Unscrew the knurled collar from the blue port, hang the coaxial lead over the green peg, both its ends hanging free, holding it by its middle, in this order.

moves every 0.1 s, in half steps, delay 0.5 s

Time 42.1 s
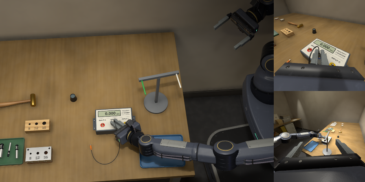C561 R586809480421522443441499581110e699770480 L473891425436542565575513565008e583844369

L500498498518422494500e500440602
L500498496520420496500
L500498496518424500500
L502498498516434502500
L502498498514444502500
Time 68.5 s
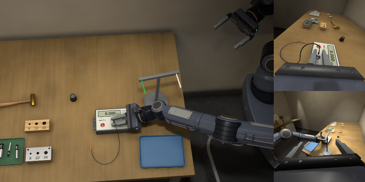C561 R586809480421522443441499581110e699770480 L472890424409542501498494600017e583829390

L506498498494548508483
L506500498498528504500
L504496500500510502500
hold
hold
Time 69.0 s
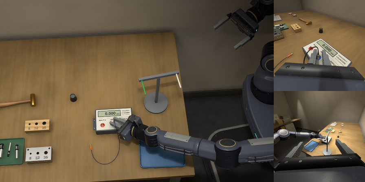C561 R586809480421522443441499581110e699770480 L472890426428543554563509577017e583835368

hold
L502498502500498500500
L502498502502482498500
L500498500506462496500
L500498500510446494500
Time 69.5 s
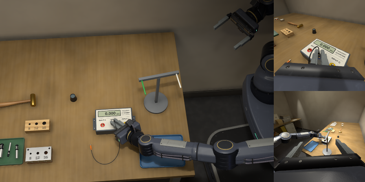C561 R586809480421522443441499581110e699770480 L473891425437542565575513565008e583843370

L500498500514434492500
L500500500516424492500e500438578
L500498498518420496500e500460608
L500498498518424498500
L502498498520426500500
L502498500516438502500
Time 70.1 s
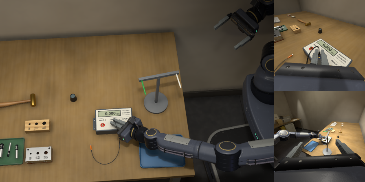C561 R587809480421522443441499581110e699770480 L472890425423542548556508582008e583835367

L504500500512452502500
L504500502510474502500
L504500504506490502500
L504500504
hold
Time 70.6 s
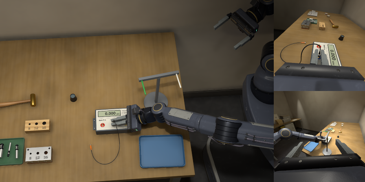C561 R586809480421522443441499581110e699770480 L472890423410542493489494599008e584829391

L504500504502502500510
L504500504502502500509
hold
hold
hold
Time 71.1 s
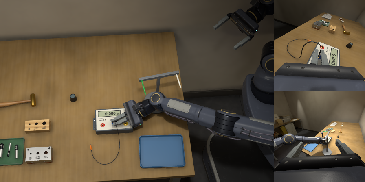C561 R586809480421522443441499581110e699770480 L472890423413542474467489594008e585837400

hold
L500496498500502500500
L500496500498518500500
L500498502494536498500
L500496502488556498500
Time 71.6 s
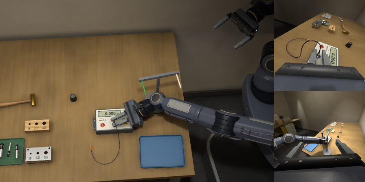C561 R586809480421522443441499581110e699770480 L472891423413542475468488594017e585836400

L500498502486570498500
L502498504484576500500
L506500508484580502500
L506500506484582504500
L506498502486576508500
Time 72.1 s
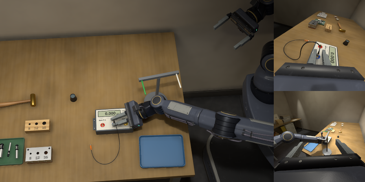C561 R586809480421522443441499581110e699770480 L472890424410542486480490598017e584831394

L504498500490564510500
L504498498494550510483
L504498498498530506500
L504498500500510502500
hold
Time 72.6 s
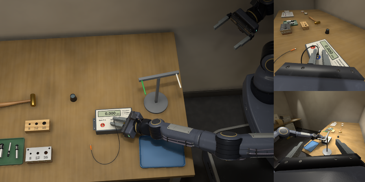C561 R586809480421522443441499581110e699770480 L472891426419544540547505588017e583831371

hold
L502498498
hold
hold
L502498502500498500500
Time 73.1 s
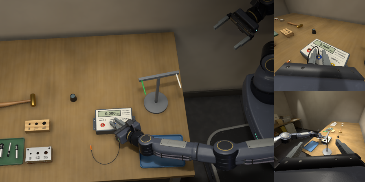C561 R586809480421522443441499581110e699770480 L473891426437542565575513565017e583844370

L502498502502482498500
L500498500506462494500
L500498500510444492500
L500498500514434492500
L500498500516424494500e496436586
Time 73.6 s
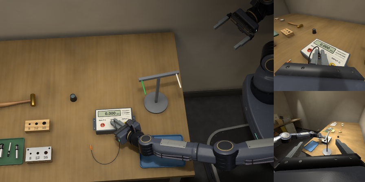C561 R586809480421522443441499581110e699770480 L473891426437542565575513565008e583844369

L500498498518420496500
L500498498518422498500
L502498498520426500500
L504498500516438502500
L504498500514452504510
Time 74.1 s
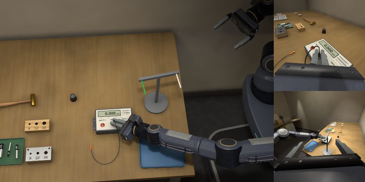C561 R586809480421522443441499581110e699770480 L472891425418542539545505589008e583831370

L504500502510474502509
hold
hold
hold
hold
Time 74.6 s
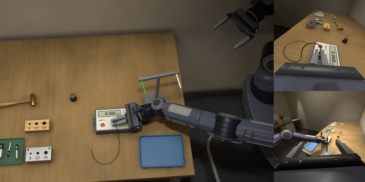C561 R586809480421522443441499581110e699770480 L472890423411542483478492597008e584832395

L502496498500502500500
L500496500496518500500
L500496502492538498500
L500496502488556498500
L500498504486568498500
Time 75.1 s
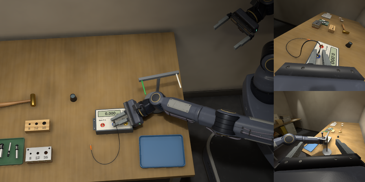C561 R586809480421522443441499581110e699770480 L472891424413542475467488594017e585836400

L502500504486576500500
L506500506486578502500
L506500506484578504500
L504498504486576508500
L504496500490566510500
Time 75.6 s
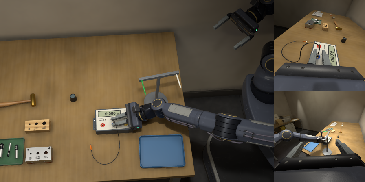C561 R586809480421522443441499581110e699770480 L472890424409542495491494599017e584828391

L504498498494552510483
L504498498496530506500
hold
hold
L504498502
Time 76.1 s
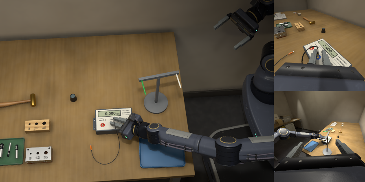C561 R586809480421522443441499581110e699770480 L472891426424544549557508582017e583835368

hold
hold
L502498502504484498500
L500498500506466496500
L500498500510446494500
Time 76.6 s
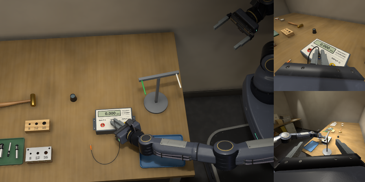C561 R586809480421522443441499581110e699770480 L473891426436543564575513565008e583843369

L500498500514434492500
L502498500516426492500e498428578
L502498500518426494500
L502496498518426498500
L502494498518426500500
L504494500516436502500
